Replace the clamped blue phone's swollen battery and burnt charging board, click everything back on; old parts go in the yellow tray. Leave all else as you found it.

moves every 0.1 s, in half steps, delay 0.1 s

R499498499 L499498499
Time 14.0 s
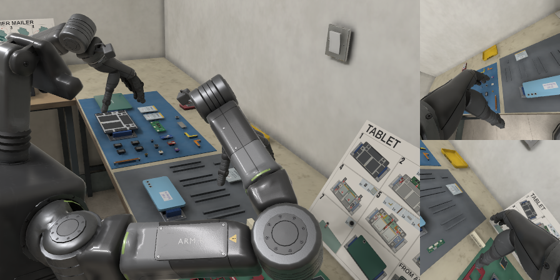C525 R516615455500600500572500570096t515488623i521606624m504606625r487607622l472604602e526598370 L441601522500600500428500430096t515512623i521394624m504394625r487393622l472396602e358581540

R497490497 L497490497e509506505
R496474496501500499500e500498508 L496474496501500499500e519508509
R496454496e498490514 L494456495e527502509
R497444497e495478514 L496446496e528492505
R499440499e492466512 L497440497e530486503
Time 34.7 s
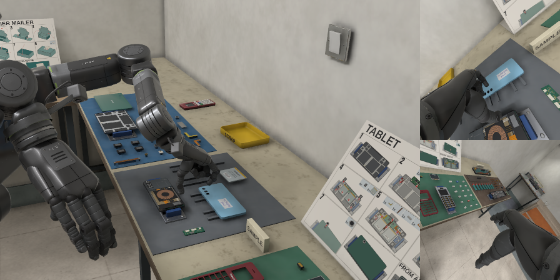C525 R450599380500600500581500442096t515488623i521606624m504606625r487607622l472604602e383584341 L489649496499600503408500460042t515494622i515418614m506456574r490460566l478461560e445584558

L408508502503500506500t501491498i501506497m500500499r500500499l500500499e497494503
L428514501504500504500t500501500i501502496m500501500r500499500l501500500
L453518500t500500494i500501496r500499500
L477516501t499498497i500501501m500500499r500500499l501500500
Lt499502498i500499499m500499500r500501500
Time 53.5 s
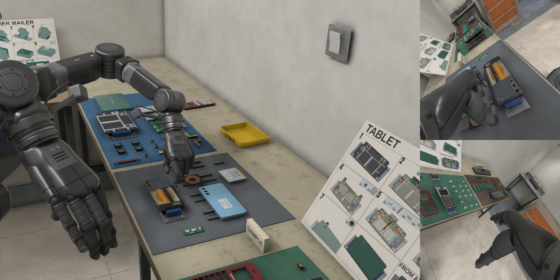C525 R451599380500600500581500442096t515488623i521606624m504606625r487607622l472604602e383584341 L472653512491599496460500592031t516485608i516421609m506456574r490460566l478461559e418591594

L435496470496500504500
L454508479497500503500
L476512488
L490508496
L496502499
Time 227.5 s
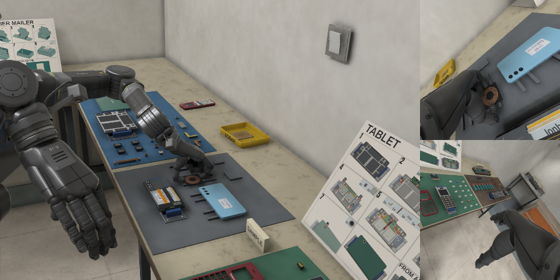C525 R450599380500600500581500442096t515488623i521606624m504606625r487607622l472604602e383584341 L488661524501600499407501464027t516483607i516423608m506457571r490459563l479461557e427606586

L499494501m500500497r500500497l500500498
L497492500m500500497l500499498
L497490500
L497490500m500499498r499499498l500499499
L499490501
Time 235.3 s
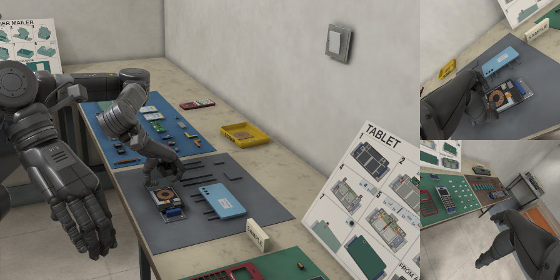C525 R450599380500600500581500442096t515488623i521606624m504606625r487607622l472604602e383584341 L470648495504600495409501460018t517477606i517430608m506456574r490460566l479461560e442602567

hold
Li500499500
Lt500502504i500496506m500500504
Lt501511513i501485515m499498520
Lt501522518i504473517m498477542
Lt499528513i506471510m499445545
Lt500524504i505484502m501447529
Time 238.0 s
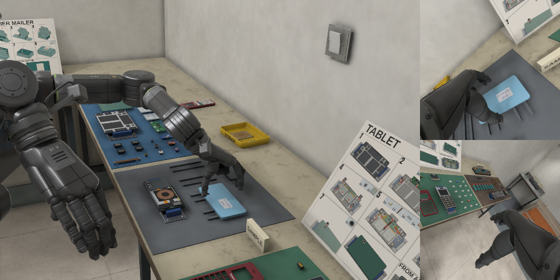C525 R450599380500600500581500442096t515488623i521606624m504606625r487607622l472604602e383584341 L508650496501600501408501461086t515504624i523403626m506403625r490460566l478461560e446601556

hold
hold
L499514501
L499530501
L497534503
L497526503
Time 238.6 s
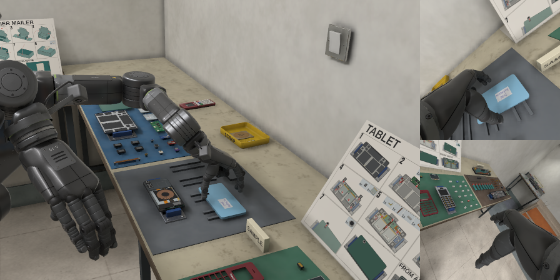C525 R450599380500600500581500442096t515488623i521606624m504606625r487607622l472604602e383584341 L508653496501600501408502460086t515504624i523402625m506403625r490460566l478461560e446603556

L499516501
L499512501
hold
L499502501
hold
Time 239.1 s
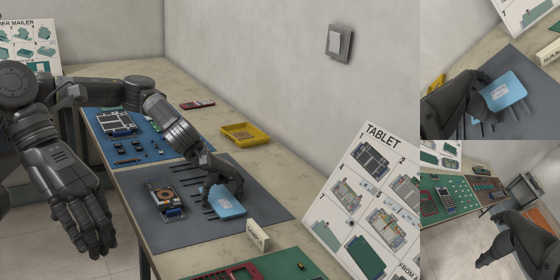C525 R450599380500600500581500442096t515488623i521606624m504606625r487607622l472604602e383584341 L508658496501600501408502460086t515504624i523402625m506403625r490460566l478461560e446605556

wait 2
Lt500497500i500504500m500503500
Lt500491500i500510500m500509500
Lt500488500i500513500m500512500
Lt500498500i500502500m500501500
Lt500492501i500504501m500503500r500500499l501500499
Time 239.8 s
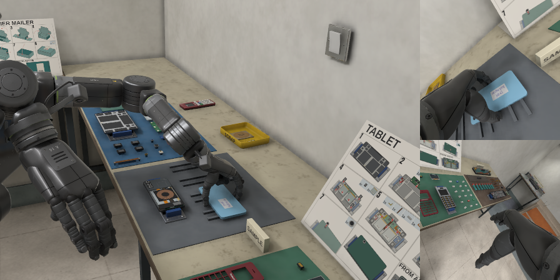C525 R450599380500600500581500442096t515488623i521606624m504606625r487607622l472604602e383584341 L508658496501600501408502460071t515497624i523411625m506411625r490460566l478461560e446605556

Lt501483500i500507500m500506499r500500497l501500497
Lt501478499i499511500m500510499
L497496503r500500497l501500497
L497494503t501479499i499512500m500511499r500500497l501500498
L499492501l500500498
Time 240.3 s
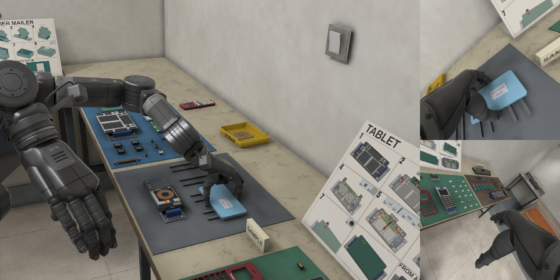C525 R450599380500600500581500442096t515488623i521606624m504606625r487607622l472604602e383584341 L508658496501600501408502460068t515494625i523411625m506411625r490460563l479461557e446605556

L499490501r500500497l500500498
L499488501
L499486501m500510499r500499497l500499498
L499482501
L499480501e503484500
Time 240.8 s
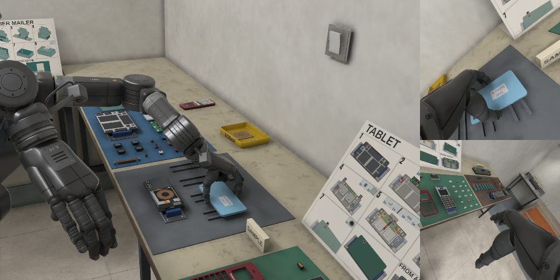C525 R450599380500600500581500442096t515488623i521606624m504606625r487607622l472604602e383584341 L508656496501600501408502460068t515495625i523412625m506411625r490460559l479460554e446604556

Lr500499498l500499498
hold
hold
Lr499499499l500499499
hold
L490486502
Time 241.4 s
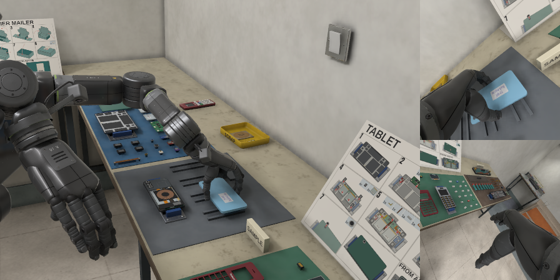C525 R450599380500600500581500442096t515488623i521606624m504606625r487607622l472604602e383584341 L508654496501600501408502460068t515495625i523412625m506411625r490458556l478458551e446602556

L479466502
L452458505
L420470507
L394486508e483496539
L386496508e484498535
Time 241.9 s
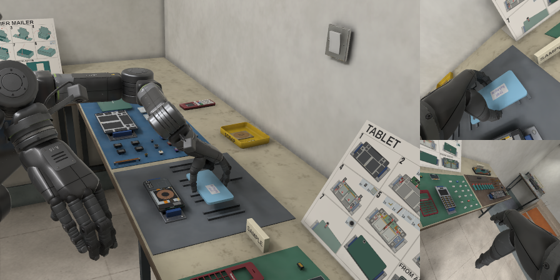C525 R450599380500600500581500442096t515488623i521606624m504606625r487607622l472604602e383584341 L497647496502600500408502461068t515495625i523412625m506411625r490458556l478458551e445600560

L383500508e485502527
L388504508e489504520
L407510506e493492513
L436524504500500503500e497492506
L468526503e499498501
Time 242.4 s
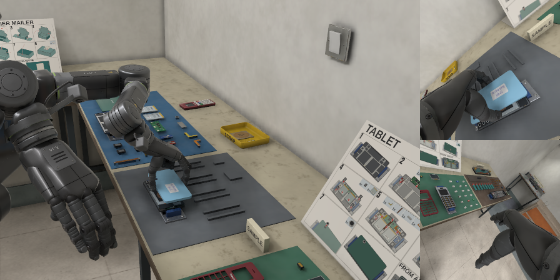C525 R450599380500600500581500442096t515488623i521606624m504606625r487607622l472604602e383584341 L471649498502600500408502461068t515495625i523412625m506411625r490458556l478458551e442600567

hold
L496504502
hold
hold
L497504503
L497508503
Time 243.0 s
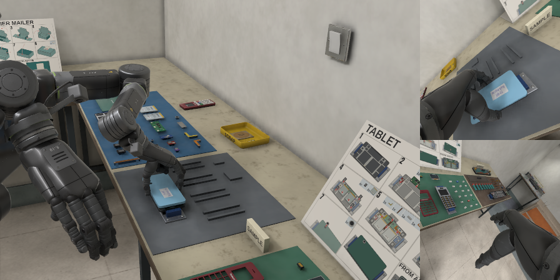C525 R451599380500600500581500442096t515488623i521606624m504606625r487607622l472604602e383584341 L469652498501600500408501460068t515495625i523412625m506411625r490458556l478458551e441600567

L499510501
L499506501
L499504501
hold
L499500501
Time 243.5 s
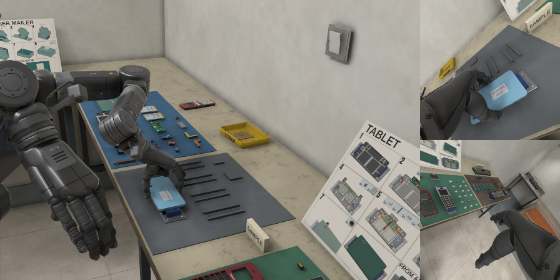C525 R451599380500600500581500442096t515488623i521606624m504606625r487607622l472604602e383584341 L469654498501600500408501460068t515495625i523412625m506411625r490458556l478458551e441601567

hold
Lt500479498r500499500
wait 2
Lt500490500i500506500m500505500
Lt500500501i500500501m500501500r500501500
Lt500501500i500499500m500499500
Lt500501500i500498500m500498500
Lt500501500i500498500m500498500
Lt500502500i500497500m500497500
Lt500503500i500497500m500496500
Li500497500r500501502l500502503
Lt500502500r500501506l500501503
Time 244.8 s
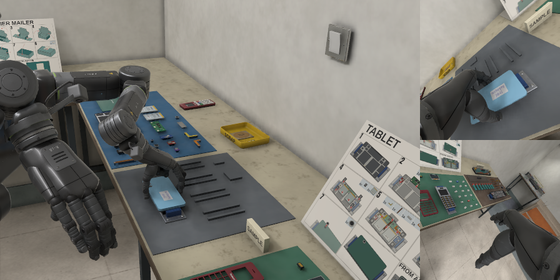C525 R451599380500600500581500442096t515488623i521606624m504606625r487607622l472604602e383584341 L469654498501600500408501460076t515499625i524407626m506407625r490458556l478458551e441601567

Ll501502506
L499494501l501501504
L499490501r500500502
L499482501r500500502l500500502
L497474503r500500502
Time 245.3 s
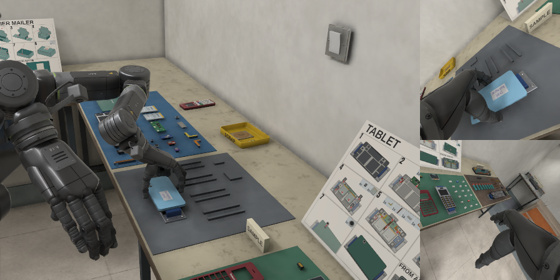C525 R451599380500600500581500442096t515488623i521606624m504606625r487607622l472604602e383584341 L469654498501600500408501460080t515501625i524405626m506405625r490459562l478460556e441601567

L497466503r500500502l500500502
L499460501r500500502e501470501
L499464501e501466499
L499478501r500500501l501500501
hold
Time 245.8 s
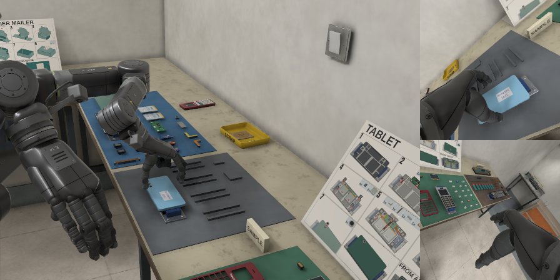C525 R451599380500600500581500442096t515488623i521606624m504606625r487607622l472604602e383584341 L469646498501600500408501460080t515501625i524405626m506405625r490459565l478460559e442596567

hold
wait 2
Lt505498501i500497499m500499500
Lt532479500i501487496m500490500r500501507l500501501
Lt554452487i502466485m500471496r499493532l499500516
Lt551428468i502462479m499457488r494453553l492480539
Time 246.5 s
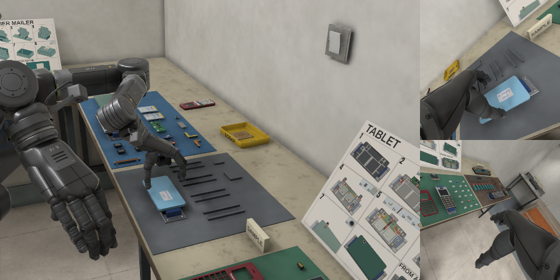C525 R451599380500600500581500442096t515488623i521606624m504606625r487607622l472604602e383584341 L469645498501600500408501460078t535491626i524397623m506399626r490461570l479461561e442595567

Lt517421454i502471481m498456479r494408533l483437537
Lt487438461i501486488m498475486r494409502l479423512
Li501493493m499488490l487441489
Lt491490493i499500500m500498498l496479489
Lt496506506i493521517m499521513r500505504l500495496
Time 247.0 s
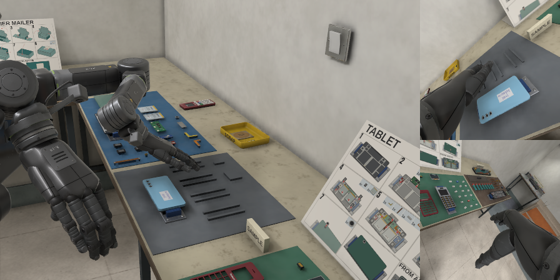C525 R451599380500600500581500442096t515488623i521606624m504606625r487607622l472604602e383584341 L469645498501600500408501460028t560398575i527360600m504350606r483362604l459384592e442595567

Lt494520512i490555528m499569517r502545517l502516509
Lt484534512i493579522m501598484r505587497l511557508
Lt473543502i498570506m503579456r506585460l517575480
Lt471539494i500541497m502537458r505550451l514557462
Lt481525494i500514497l509521465
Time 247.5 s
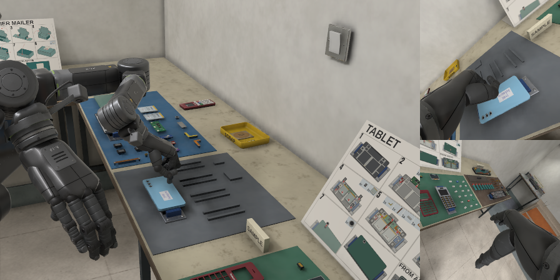C525 R451599380500600500581500442096t515488623i521606624m504606625r487607622l472604602e383584341 L469645498501600500408501460000t538437586i517445627m505454588r489456589l471454588e442595567

Lt491511497i500501500m500502493l504503485
Lt494503497i500499500m500500495r500500494l501500494
L499504501t498501498i500502499r500500495l500500496
L499518504t498502499m500499498l500499497
L500528506499500501500t497501498i500502500
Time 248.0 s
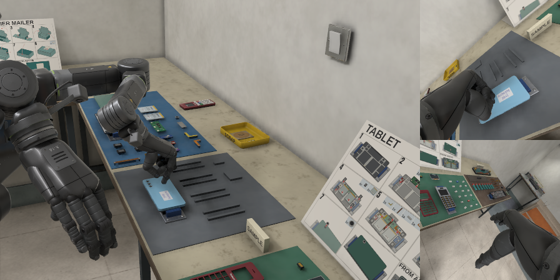C525 R450599380500600500581500442096t515488623i521606624m504606625r487607622l472604602e383584341 L469646498501600500408501460000t523455582i517452624m506457575r490460567l477462561e442595567

L497528506t498501499
L499522504t499500499
L499518501i500499500
L499514501
L497516500i500500501
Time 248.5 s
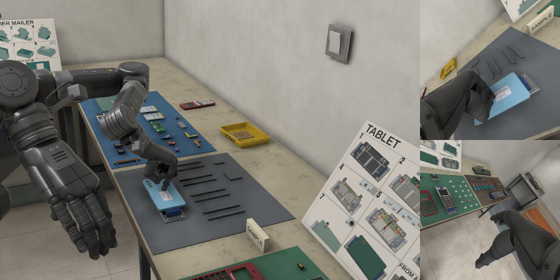C525 R450598380500600500581500442096t515488623i521606624m504606625r487607622l472604602e383584341 L469651499501600500408501460000t521456580i518454623m506456574r490460566l478461560e441598568

L496520499500500503500i500498501
L496524499i500499501
L496526499i499496501
Li499497501
Li499495502
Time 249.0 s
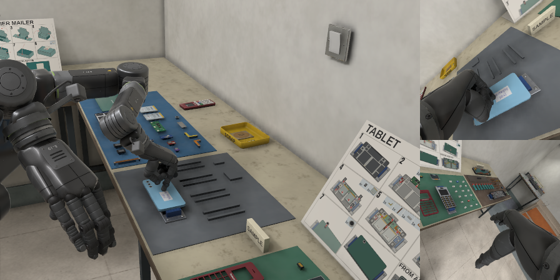C525 R450598380500600500581500442096t515488623i521606624m504606625r487607622l472604602e383584341 L470652499502600499409501460000t521456580i518456623m506456574r490460566l478461560e441599568

Li499493502
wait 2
Li498491503
Li498490503
L496518499
L496512499i499492503
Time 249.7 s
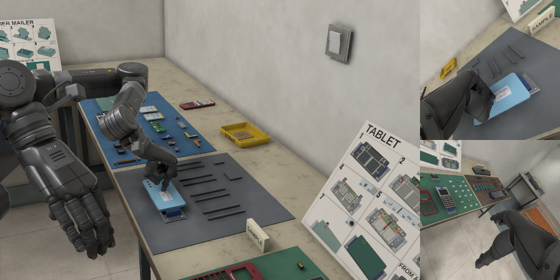C525 R450598380500600500581500442096t515488623i521606624m504606625r487607622l472604602e383584341 L469652499502600499408501460000t521456580i518455623m506456574r490460566l478461560e441599568

L497504500
L497492500i499491502
L496470499i499494502e503478497
L489444498i499494502e503450494
L466424493i500503500e501418490
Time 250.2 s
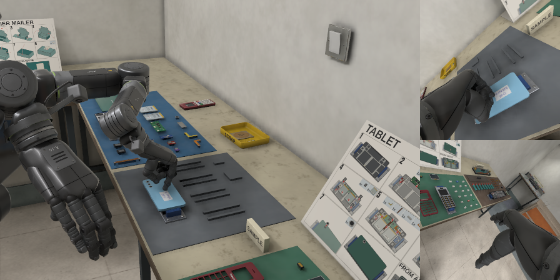C525 R451599380500600500581500442096t515488623i521606624m504606625r487607622l472604602e383584341 L469650499500600500408500460000t521456580i517447626m506456574r490460566l478461560e441598568

L442414486i501506498e498392482
L424420481e495382470
L417432480i500503499e487386464
L426452483i500501500e485402467
L443468488e486430471
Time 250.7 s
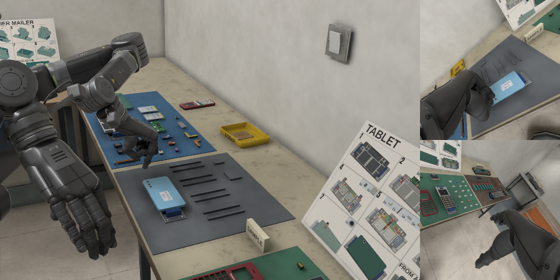C525 R450598380500600500581500442096t515488623i521606624m504606625r487607622l472604602e383584341 L455631495501600500408500460000t521456580i517452624m506456574r490460566l478461560e440573563

L470482494e490458485
L489494500e496486493
hold
hold
hold
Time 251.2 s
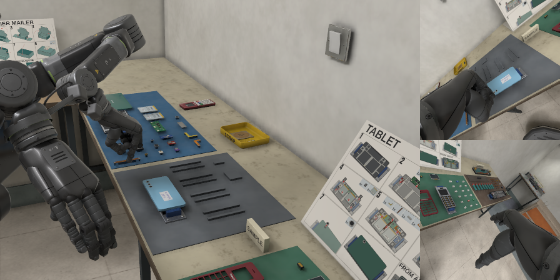C525 R450599380500600500581500442096t515488623i521606624m504606625r487607622l472604602e383584341 L448627493500600500408500460000t521456580i517452625m506456574r490460566l478461560e438563559

hold
hold
L499498501t500500508i499491502m500500504r500500501
Lt498508530i499473505m499496522r500501513l501502505
Lt495533543i500457503m498474543r499493537l500499526
Lt495551533i502454498m499449544r498456553l497475546
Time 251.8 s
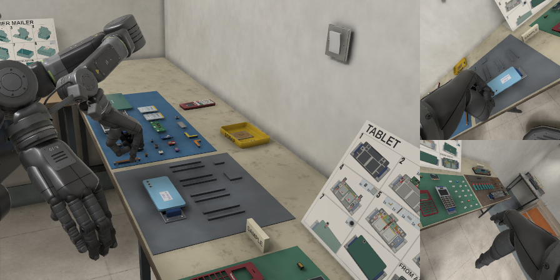C525 R450599380500600500581500442096t515488623i521606624m504606625r487607622l472604602e383584341 L448627493500600500408500460000t520458600i516437628m505455589r490462574l478463563e438563559

Lt496546514i504466496m500448527r498439541l493440538
Lt498528500i502481496m499462508r499448517l493440517
Lt499512498i503490497m500482500r500470500l498464497
Lr500487498l501487494
Ll501492496
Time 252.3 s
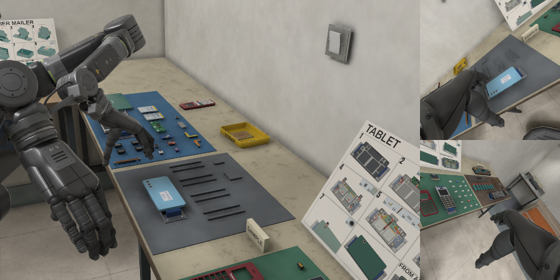C525 R450599380500600500581500442096t515488623i521606624m504606625r487607622l472604602e383584341 L448627493500600500408500460096t515511623i520396625m504396626r488397622l472404606e438563559

Lm500499500l500493497
Ll499494497
hold
hold
hold
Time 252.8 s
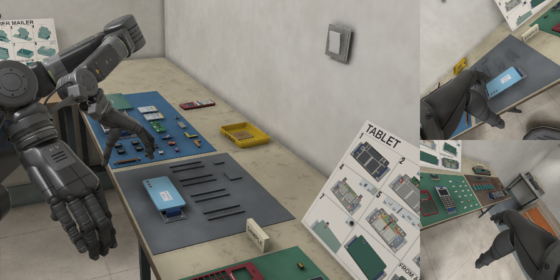C525 R450599380500600500581500442096t515488623i521606624m504606625r487607622l472604602e383584341 L448627493500600500408500460096t515512623i521395624m504394625r488394622l472395602e438563559

hold
hold
hold
hold
hold
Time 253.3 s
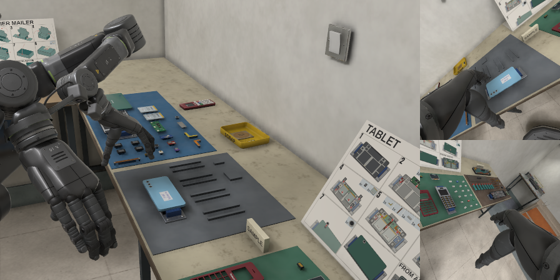C525 R450599380500600500581500442096t515488623i521606624m504606625r487607622l472604602e383584341 L448627493500600500408500460096t515512623i521395624m504394625r488394622l472395602e438563559

hold
hold
hold
hold
hold
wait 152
done
